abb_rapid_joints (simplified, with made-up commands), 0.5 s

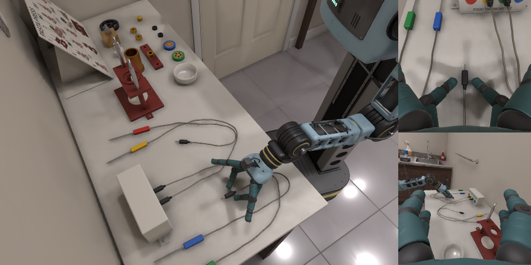R joints 44 38 -3 75 121 -92 18, 543 -239 347, 13 99 -7, 97 -11 20, 112, tips 19 -66 131, 19 66 131, -19 66 131, -19 -66 131. L joints -5 2 8 115 -3 -60 97, 533 324 35, 75 18 -64, 23 -97 0, 112, tips 19 92 115, 19 -92 115, -19 -20 131, -19 20 131. Torso joints 735. Base. Camera 647 591 757, -8 -55 -83, -97 22 -5
T_ROB_R: MoveAbsJ [43.6,38.1,-3.4,74.9,120.6,-92.2,17.7], v10, fine, tool0;
T_ROB_R: g_MoveTo 111.7;
T_ROB_R: Set_thumb [18.6,-65.8,131.2];
T_ROB_R: Set_index [18.6,65.7,131.2];
T_ROB_R: Set_middle [-18.6,65.7,131.2];
T_ROB_R: Set_ring [-18.6,-65.7,131.2];
T_ROB_L: MoveAbsJ [-5.4,1.8,8.0,115.4,-3.1,-60.1,96.9], v10, fine, tool0;
T_ROB_L: g_MoveTo 111.7;
T_ROB_L: Set_thumb [18.6,92.2,115.1];
T_ROB_L: Set_index [18.6,-91.8,115.3];
T_ROB_L: Set_middle [-18.6,-19.8,130.8];
T_ROB_L: Set_ring [-18.6,19.6,131.1];
Set_torso [734.7];
Set_base [0.0,0.0,0.0];

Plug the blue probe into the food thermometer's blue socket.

T_ROB_L: MoveAbsJ [-5.7,1.7,8.1,114.4,-3.1,-58.7,97.0], v20, fine, tool0;
T_ROB_L: Set_thumb [18.6,92.1,114.6];
T_ROB_L: Set_index [18.6,-91.8,115.6];
T_ROB_L: Set_middle [-18.6,-10.8,130.8];
T_ROB_L: Set_ring [-18.6,11.6,131.1];
